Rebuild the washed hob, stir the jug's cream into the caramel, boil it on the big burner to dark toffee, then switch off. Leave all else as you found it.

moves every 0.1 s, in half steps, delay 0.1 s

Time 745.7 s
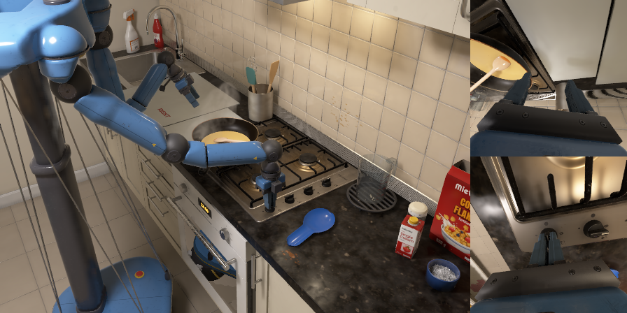C533 R527756572500600500585500553009e448687563 L455721713550587502496500600070e378717667

hold
hold
hold
hold
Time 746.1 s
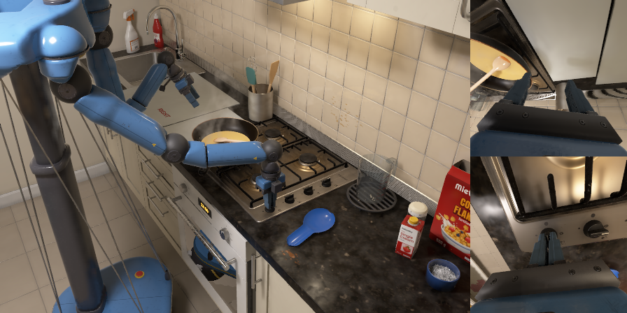C533 R527756572500600500585500553009e448687563 L455721713550587502496500600070e378717667

hold
hold
hold
hold
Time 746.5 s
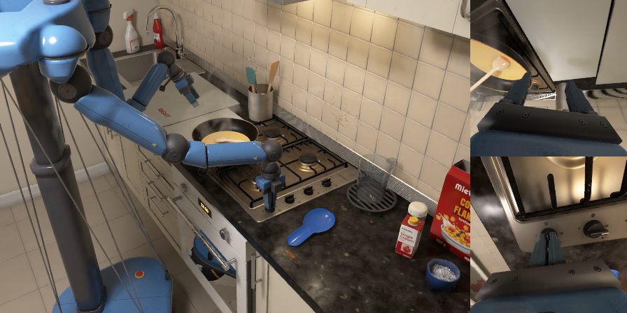C533 R527756572500600500585500553009e448687563 L455721713550587502496500600070e378717667

hold
hold
hold
hold
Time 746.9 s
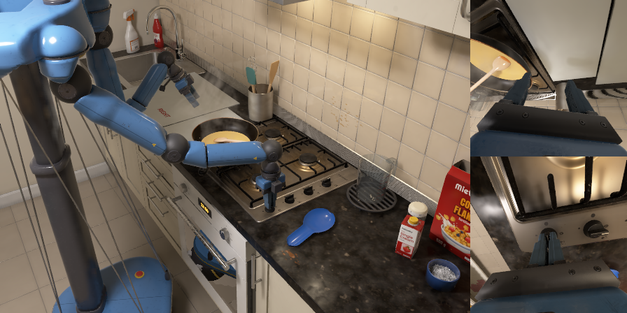C533 R527756572500600500585500553009e448687563 L455721713550587502496500600070e378717667

hold
hold
hold
hold
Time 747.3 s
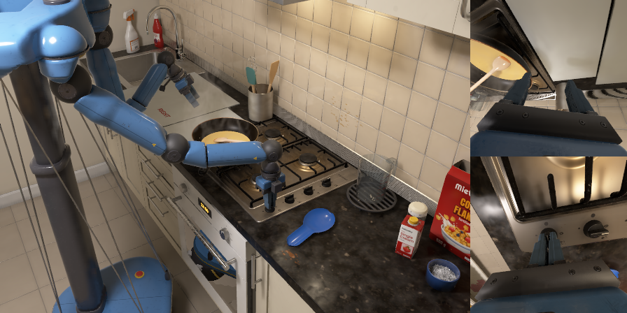C533 R527756572500600500585500553009e448687563 L455721713550587502496500600070e378717667

hold
hold
hold
hold
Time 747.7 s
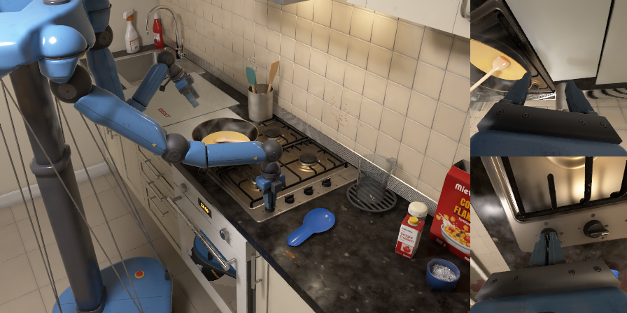C533 R527756572500600500585500553009e448687563 L455721713550587502496500600070e378717667

hold
hold
hold
hold
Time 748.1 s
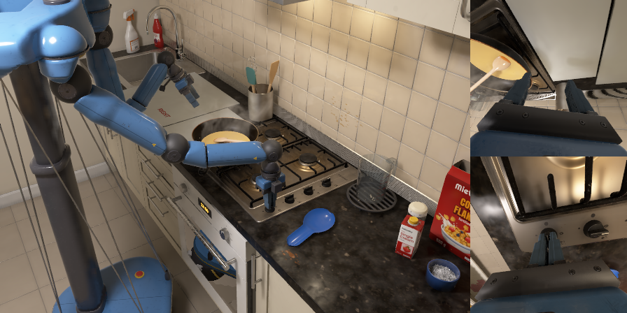C533 R527756572500600500585500553009e448687563 L455721713550587502496500600070e378717667

hold
hold
hold
hold
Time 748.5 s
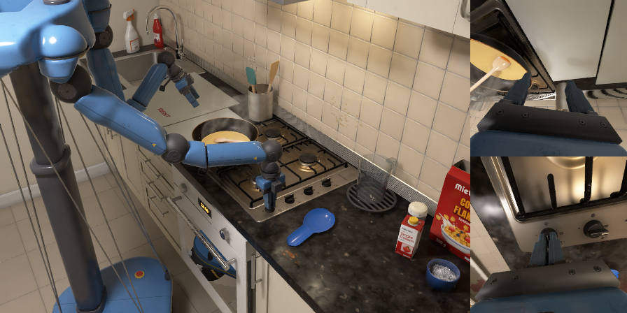C533 R527756572500600500585500553009e448687563 L455721713550587502496500600070e378717667

hold
hold
hold
hold
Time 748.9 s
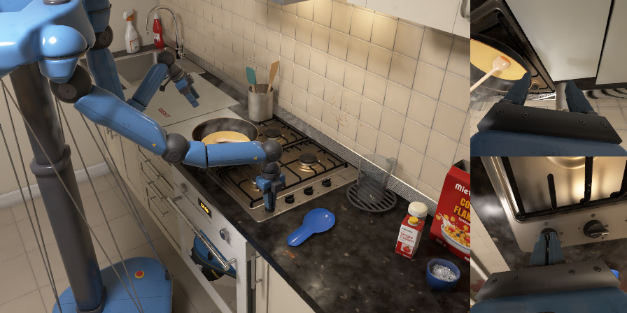C533 R527756572500600500585500553009e448687563 L455721713550587502496500600070e378717667

hold
hold
hold
hold
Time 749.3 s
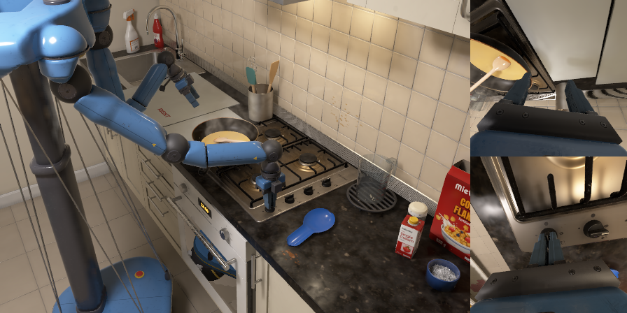C533 R527756572500600500585500553009e448687563 L455721713550587502496500600070e378717667

hold
hold
hold
hold
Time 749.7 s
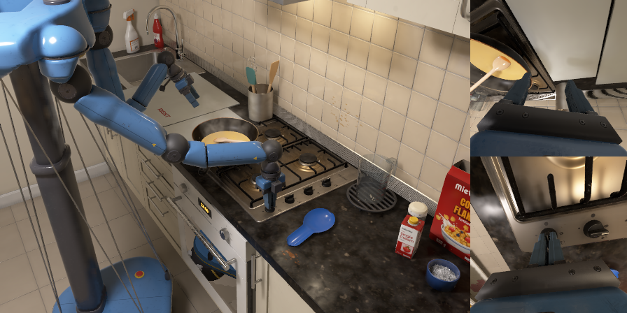C533 R527756572500600500585500553009e448687563 L455721713550587502496500600070e378717667

hold
hold
hold
hold
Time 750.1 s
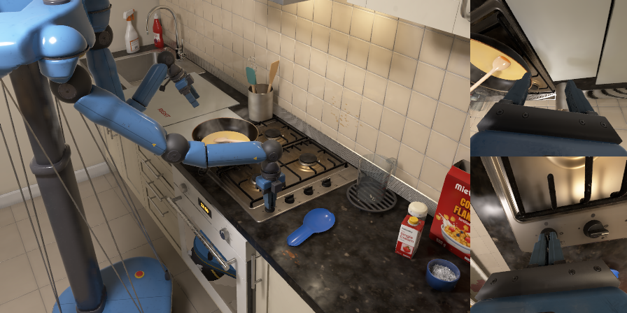C533 R527756572500600500585500553009e448687563 L455721713550587502496500600070e378717667

hold
hold
hold
hold
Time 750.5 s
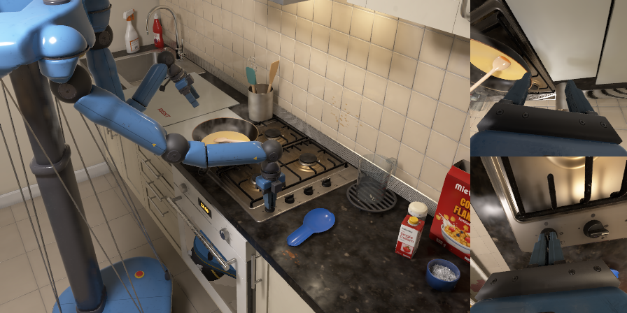C533 R527756572500600500585500553009e448687563 L455721713550587502496500600070e378717667

hold
hold
hold
hold
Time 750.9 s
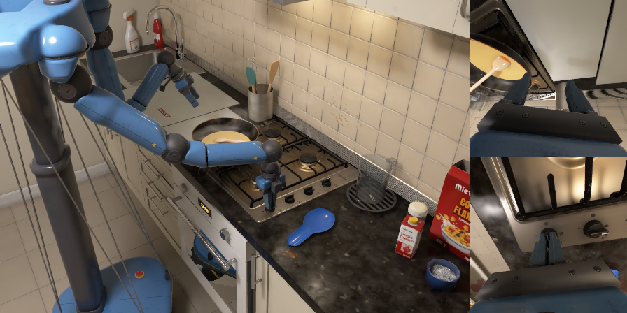C533 R527756572500600500585500553009e448687563 L455721713550587502496500600070e378717667

hold
hold
hold
hold
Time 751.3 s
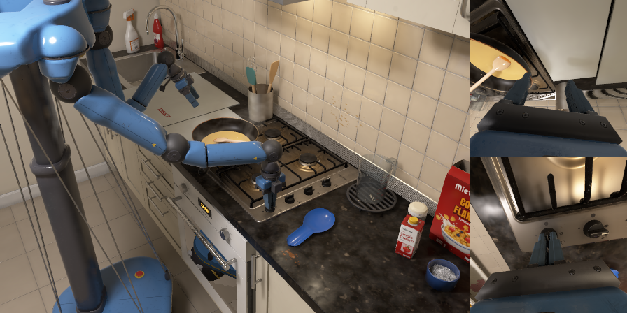C533 R527756572500600500585500553009e448687563 L455721713550587502496500600070e378717667

hold
hold
hold
hold
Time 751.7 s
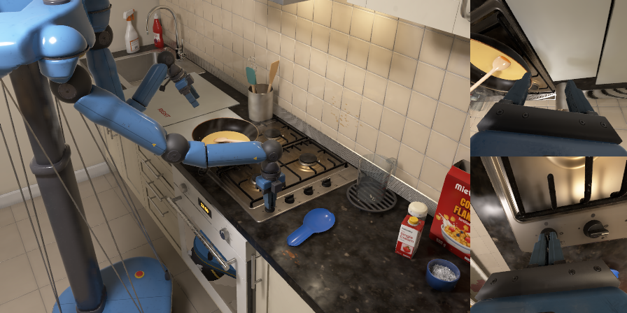C533 R527756572500600500585500553009e448687563 L455721713550587502496500600070e378717667

hold
hold
hold
hold
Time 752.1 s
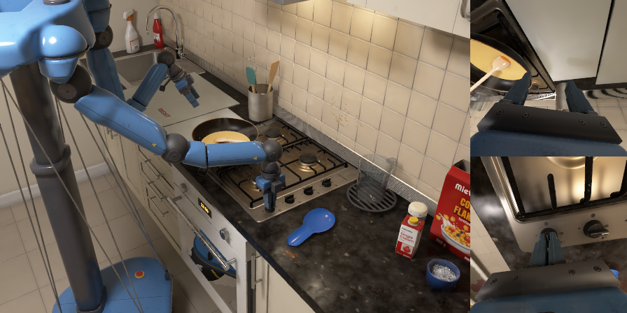C533 R527756572500600500585500553009e448687563 L455721713550587502496500600070e378717667

hold
hold
hold
hold
